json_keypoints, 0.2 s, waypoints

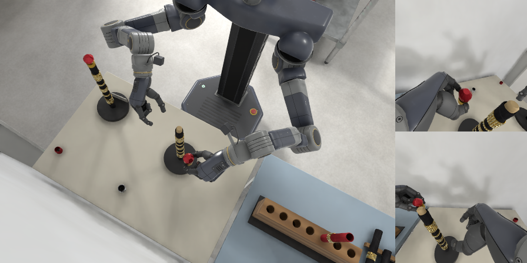R 519 -91 294, 11 64 -76, 98 -18 0, 30, tips 15 15 124, 15 78 125, 7 44 74, -10 41 66, -21 39 60. L 599 85 297, -4 -70 -71, -100 5 0, 13, tips 15 -27 124, 16 -65 125, 7 -45 63, -10 -42 56, -22 -42 51. Base. Camera 819 193 1202, -33 -14 -93, -49 87 4
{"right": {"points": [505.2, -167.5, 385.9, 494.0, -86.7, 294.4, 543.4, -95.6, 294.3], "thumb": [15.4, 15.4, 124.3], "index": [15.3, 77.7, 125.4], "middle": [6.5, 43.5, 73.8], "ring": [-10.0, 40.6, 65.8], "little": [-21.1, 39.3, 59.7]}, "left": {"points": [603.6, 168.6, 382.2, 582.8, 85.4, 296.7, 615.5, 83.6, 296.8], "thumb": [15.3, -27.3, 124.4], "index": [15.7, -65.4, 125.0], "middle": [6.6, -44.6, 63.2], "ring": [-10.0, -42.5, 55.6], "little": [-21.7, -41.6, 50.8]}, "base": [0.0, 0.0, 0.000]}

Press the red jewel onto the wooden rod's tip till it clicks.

{"right": {"points": [505.0, -167.4, 385.8, 494.0, -86.7, 294.1, 543.2, -95.5, 294.1], "thumb": [15.5, 15.4, 124.3], "index": [15.4, 77.8, 125.4], "middle": [6.6, 43.5, 73.9], "ring": [-10.0, 40.9, 65.5], "little": [-21.5, 39.3, 59.1]}, "left": {"points": [581.0, 153.8, 421.3, 560.7, 70.6, 336.6, 580.6, 68.2, 336.6], "thumb": [15.8, -37.9, 122.0], "index": [16.3, -55.6, 122.9], "middle": [6.6, -44.6, 63.1], "ring": [-10.1, -42.5, 55.6], "little": [-21.3, -41.6, 50.7]}, "base": [-0.1, -0.1, 0.000]}
